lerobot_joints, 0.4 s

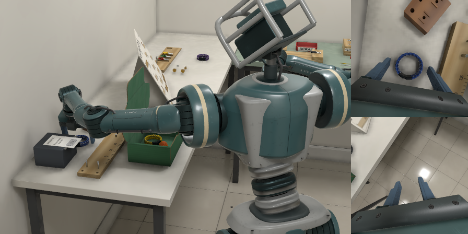R joints 73 53 -67 116 -114 83 43, 501 -199 938, 44 12 -89, 26 -97 0, 43. L joints 68 51 -62 47 -97 76 -39, 587 488 822, 23 -14 -96, -51 -86 1, 94. Torso joints 334. Base. Camera -1262 682 1739, 87 -27 -41, -30 -95 0
{"right_j1.pos": 72.8, "right_j2.pos": 53.4, "right_j3.pos": -66.5, "right_j4.pos": 115.7, "right_j5.pos": -114.2, "right_j6.pos": 83.0, "right_j7.pos": 43.5, "right_grip.pos": 40, "left_j1.pos": 67.7, "left_j2.pos": 51.5, "left_j3.pos": -62.3, "left_j4.pos": 47.3, "left_j5.pos": -96.7, "left_j6.pos": 75.9, "left_j7.pos": -39.1, "left_grip.pos": 86, "t1.pos": 333.9, "forward.pos": 0.0, "left.pos": 0.0, "turn_left.pos": 0.0}

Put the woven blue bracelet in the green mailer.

{"right_j1.pos": 72.8, "right_j2.pos": 53.4, "right_j3.pos": -66.5, "right_j4.pos": 115.7, "right_j5.pos": -114.2, "right_j6.pos": 83.0, "right_j7.pos": 43.5, "right_grip.pos": 40, "left_j1.pos": 67.3, "left_j2.pos": 50.9, "left_j3.pos": -62.4, "left_j4.pos": 46.3, "left_j5.pos": -96.7, "left_j6.pos": 75.1, "left_j7.pos": -39.6, "left_grip.pos": 86, "t1.pos": 333.9, "forward.pos": 0.0, "left.pos": -0.2, "turn_left.pos": 0.0}
